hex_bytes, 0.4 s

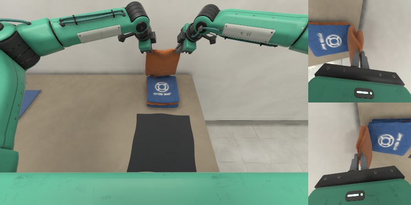R 120 336 599, -31 81 49, 0 52 -85, 7. L -20 335 597, 19 84 50, 0 -51 86, 6. Base. Head 0 52. Camera 1407, 0 79 61, 100 0 0

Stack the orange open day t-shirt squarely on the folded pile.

7E7A3E7B589B8047DDF677F35BB7CB760802821F8B800800800800800
